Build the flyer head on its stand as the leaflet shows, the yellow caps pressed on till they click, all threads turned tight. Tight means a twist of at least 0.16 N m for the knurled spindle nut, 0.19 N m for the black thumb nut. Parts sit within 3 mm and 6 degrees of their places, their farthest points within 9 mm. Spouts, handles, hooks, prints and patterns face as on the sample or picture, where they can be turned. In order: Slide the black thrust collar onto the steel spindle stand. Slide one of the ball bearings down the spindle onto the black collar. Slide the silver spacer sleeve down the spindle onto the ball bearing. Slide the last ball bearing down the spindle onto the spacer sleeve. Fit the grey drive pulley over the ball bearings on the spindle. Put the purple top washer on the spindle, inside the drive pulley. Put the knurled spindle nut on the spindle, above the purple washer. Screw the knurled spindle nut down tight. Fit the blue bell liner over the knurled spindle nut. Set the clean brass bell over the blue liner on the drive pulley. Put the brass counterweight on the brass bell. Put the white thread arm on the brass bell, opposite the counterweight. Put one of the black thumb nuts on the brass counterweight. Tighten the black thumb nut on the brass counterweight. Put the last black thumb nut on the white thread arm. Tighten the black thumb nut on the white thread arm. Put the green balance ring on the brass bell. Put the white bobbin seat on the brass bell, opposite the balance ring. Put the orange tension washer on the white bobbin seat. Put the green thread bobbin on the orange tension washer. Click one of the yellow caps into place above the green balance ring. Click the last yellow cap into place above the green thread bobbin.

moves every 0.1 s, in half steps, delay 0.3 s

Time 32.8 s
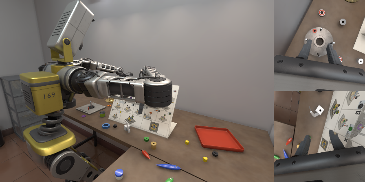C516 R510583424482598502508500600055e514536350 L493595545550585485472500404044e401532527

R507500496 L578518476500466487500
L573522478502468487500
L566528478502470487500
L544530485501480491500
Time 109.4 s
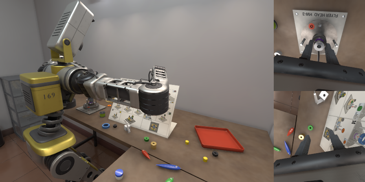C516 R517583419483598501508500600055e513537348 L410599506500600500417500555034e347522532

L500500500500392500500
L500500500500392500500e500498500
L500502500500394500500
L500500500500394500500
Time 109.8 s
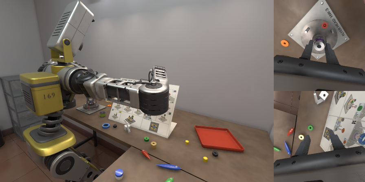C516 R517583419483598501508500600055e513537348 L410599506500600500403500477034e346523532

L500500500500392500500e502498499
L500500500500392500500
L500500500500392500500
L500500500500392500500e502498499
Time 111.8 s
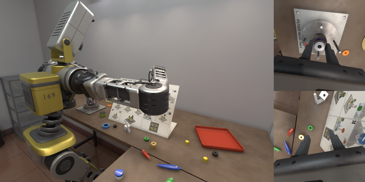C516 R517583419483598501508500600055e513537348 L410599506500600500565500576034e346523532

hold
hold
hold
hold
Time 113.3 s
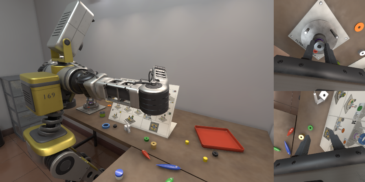C516 R517583419483598501508501600055e513537348 L411599506500600500598500479028e347523532

L497500499501608502500e502498499
L497500499500608500500
L497500499501608502500
L497500499501608502500e504496501
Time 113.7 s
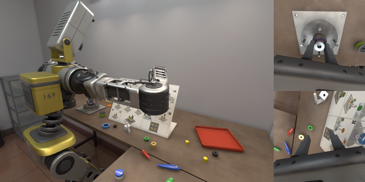C516 R517583419483598501508501600055e513537348 L411599506500600500552500414028e347523532

L498500501500608500500
L498500501500608500500
L498500501501608502500e500496500
L498500501501608502500
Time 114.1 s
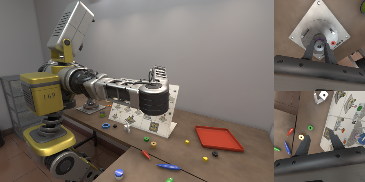C516 R517583419483598501508500600055e513537348 L411599506500600500473500404028e346523532

L498500501500608500500
L498500501500608500500e500498500
L498500501500608500500
L498500501502608499500
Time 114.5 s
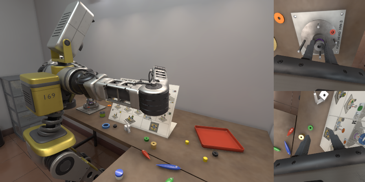C516 R517583419483598501508500600055e513538348 L411599506500600500411500454028e346523532

L498500501502608499500e504500499
L500500500500608500500
L500500500500608500500
L500500500500608500500e502496499
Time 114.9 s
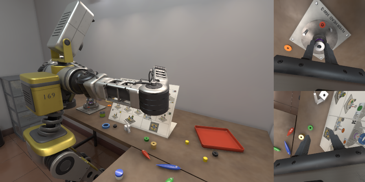C516 R517583419483598501508500600055e513537348 L411600506500600500406500533028e347523532

L500500500500608500500
L500500500500604500500
L500500500500588500500
L500500500500568500500e502496499
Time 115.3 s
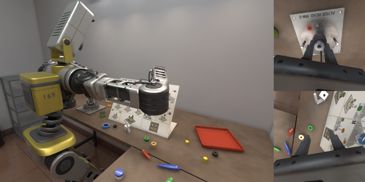C516 R517583419483598501508500600055e513537348 L411600506500600500459500591028e347522532

L500500500500540500500
hold
hold
hold
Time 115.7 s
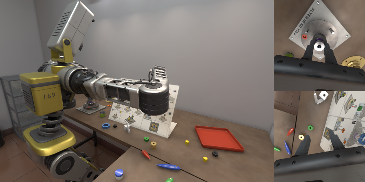C516 R517583419483598501508500600055e513537348 L410600506500600500518500598028e347522532

L500500500500500500510
L500500500500500500506
hold
hold
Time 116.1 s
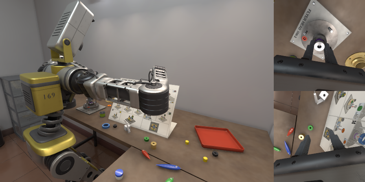C516 R517583419483598501508500600055e513537348 L410600506500600500521500598036e347522532

L500500500500486500500
L500500500500460500500
L500500500500432500500
L500500500500408500500e502500499
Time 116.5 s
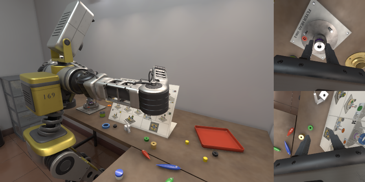C516 R517583419483598501508500600055e513537348 L410600506500600500516500599034e347522532

L500500500500396500500
L500500500500394500500e502500499
L500500500500392500500
L500500500500392500500e502500499
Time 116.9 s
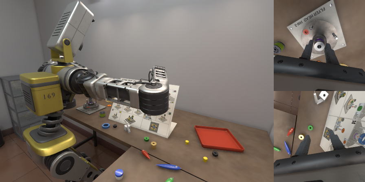C516 R517583419483598501508500600055e513537348 L410600506500600500454500589034e347523532

L500500500500392500500
L500500500500392500500e502496499
L500500500500392500500
L500500500500394500500
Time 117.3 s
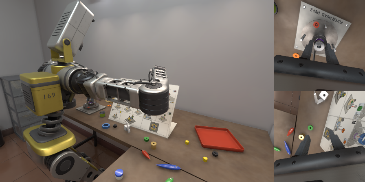C516 R517583419483598501508500600055e513537348 L410600506500600500404500528034e347523532

L500500500500394500500e496498499
L500500500500392500500
L500500500500392500500
L500500500500392500500e498498501
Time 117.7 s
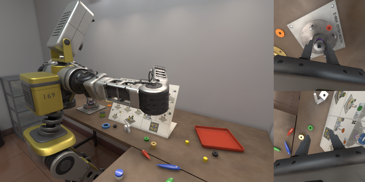C516 R517583419483598501508501600055e513538348 L410600506500600500414500449034e347523532

L500500500500392500500
L500500500500392500500
L500500500500392500500e500500500
L500500500500394500500
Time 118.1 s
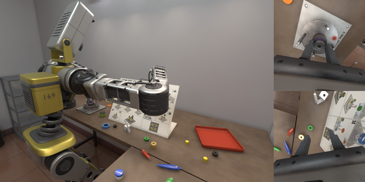C516 R517583419483599501508500600055e513538348 L410600506500600500478500402034e347523532

L499500498500394500500
L500500500500392500500e502498499
L500500500500392500500
L500500500500392500500
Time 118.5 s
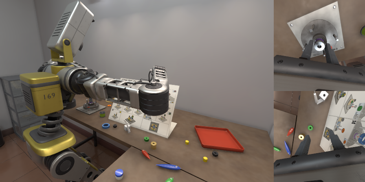C516 R517583419483598501508500600055e513538348 L410600506500600500556500417034e346523532

L500500500500392500500e500498500
L500500500500392500500
L500500500501392502500
L500500500500392500500e500498500
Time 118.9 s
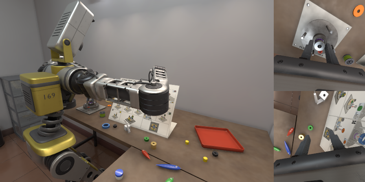C516 R517583419483598501508500600055e513538348 L410600506500600500599500484034e346523532

L500500500500402500500
L500500500500420500500
L500500500500446500500
hold
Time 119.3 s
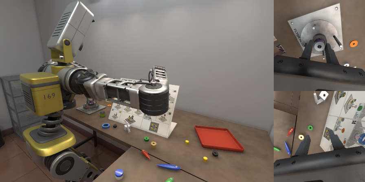C516 R517583419483598501508500600055e513538348 L410600506500600500581500559034e347523532

hold
L500500500500500500500
L500500500500500500466
hold
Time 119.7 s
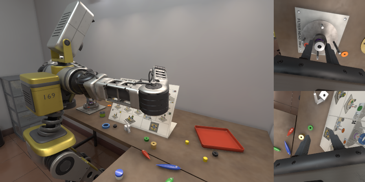C516 R517583419483598501508500600055e513538348 L410600506500600500565500576034e347523532

hold
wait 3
L499502498498526501500
L499502498498556501500e500494500
L499502498500580500500
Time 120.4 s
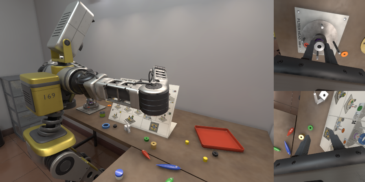C516 R517583419483598501508500600055e513538348 L410600506500600500564500576028e347523532

L499502498500598500500
L499502498498606501500
L499502498500606500500e500496500
L499502498500606500500
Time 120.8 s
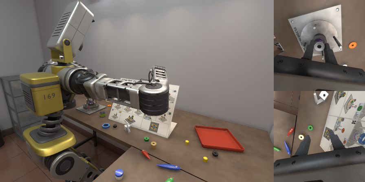C516 R517583419483598501508500600055e513538348 L411600506500600500595500530028e347523532

L497502499501606502500
L497502499500606500500
L497502499500608500500e504500499
L497502499501608502500
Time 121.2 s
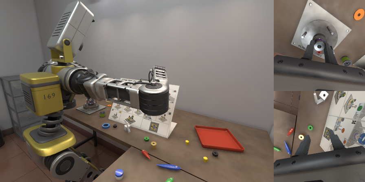C516 R517583419483598501508500600055e513538348 L411600506500600500588500453028e347523532

L497502499501606502500
L497502499501606502500e500496500
L497502499501606502500
L497502499501606502500
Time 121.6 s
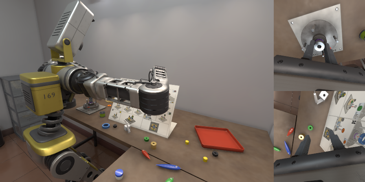C516 R517583419483598501508500600055e513537348 L411600506501600500527500404028e347523532

L497502499500606500500e500500500
L498502501500608500500
L498502501501608502500
L498502501500606500500e504500499
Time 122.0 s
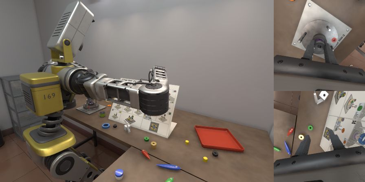C516 R517583419483598501508500600055e513538348 L411600506500600500450500413028e347523532

L498502501500606500500
L499502498500606500500
L499500498500602500500e502498499
L500500500500470500500
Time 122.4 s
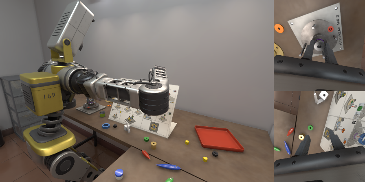C516 R517583419483598501508500600055e513537348 L411600506500600500403500475028e347523532

hold
hold
hold
hold
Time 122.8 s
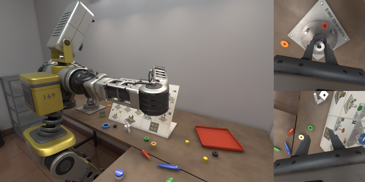C516 R517583419483598501508500600055e513538348 L411600506500600500401500483028e347523532

L501500502500520500500
L501500502500536500500
L501500502500528500500
hold
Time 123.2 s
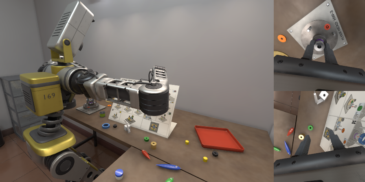C516 R517583419483598501508500600055e513538348 L411600506500600500401500487028e347523532

hold
L500500500500528500500
L500500500500558500500
L500500500499582498500e499496498
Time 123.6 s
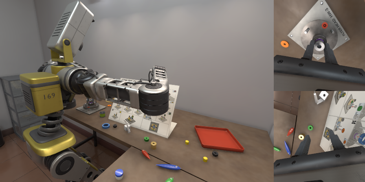C516 R517583419483598501508500600055e513538348 L411600506500600499400500499028e347523532

L500500500499598498500
L500500500500608500500
L500500500502606499500e498496501
L499500498499580498500
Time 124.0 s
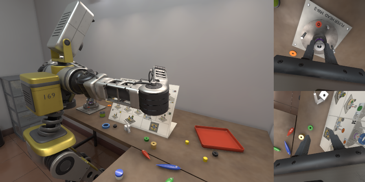C516 R517583419483598501508500600055e513538348 L411600506500600499415501552029e347523532

L497500499500552500500
L500500500500540500500
L500500500500538500500
L500500500500536500500
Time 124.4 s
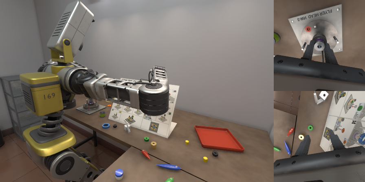C516 R517583419483598501508500600055e513538348 L410600506500600499458501591029e347523532

L500500500500538500500
L500500500500548500500
L500500500500556500500e500496500
L500500500500540500500
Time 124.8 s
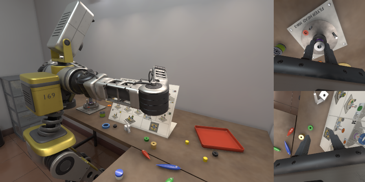C516 R517583419483598501508500600055e513538348 L410600506500600500484500599028e347523532

L500500500500480500500
hold
hold
hold
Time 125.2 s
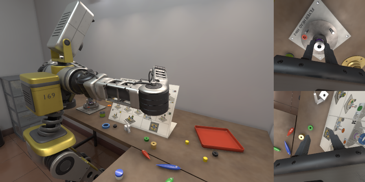C516 R517583419483598501508500600055e513538348 L410600506500600500501500600029e347523532

hold
L500500500500518500500
L500500500500536500500
L500500500500530500500
hold
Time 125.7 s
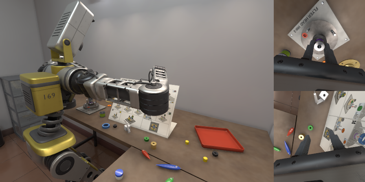C516 R517583419483598501508500600055e513538348 L410600506500600500501500600028e347523532

hold
L500500500500502500510
L500500500500500500506
L500500500500496500500
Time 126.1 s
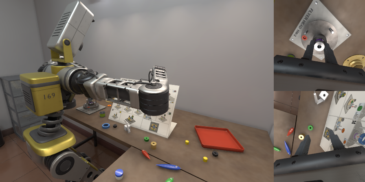C516 R517583419483598501508500600055e513538348 L410600506500600500514500599028e347523532

L502500499500482500500
L502500499500464500500
L500500500500444500500
L498500501500432500500
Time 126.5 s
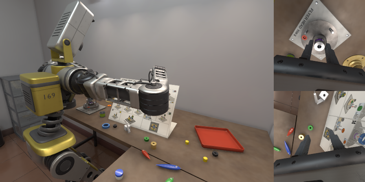C516 R517583419483598501508500600055e513538348 L411600506500600500508500600034e347523532

L500500500500438500500e500496500
L500500500500452500500
L500500500500474500500
L500500500
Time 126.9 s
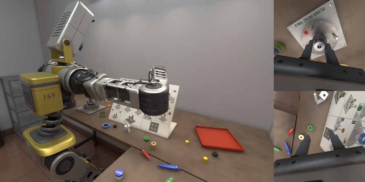C516 R517583419483599501508500600055e513537348 L410600506500600499464500593034e347524532

hold
L500500500500500500466
hold
L500500500
